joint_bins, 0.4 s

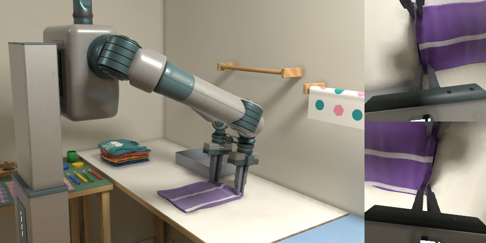R joints 63 21 -90 68 76 -77 -42, 633 -141 17, -13 0 -99, 99 0 -13, 11. L joints 77 5 -120 60 102 -61 -37, 633 24 19, -14 -1 -99, -99 0 14, 15. Torso joints 819. Base. Camera -433 -1321 631, 54 82 -20, 83 -55 1

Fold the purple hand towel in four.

128 128 127 130 127 127 130 14 128 129 128 131 128 128 129 14 128 128 128 128
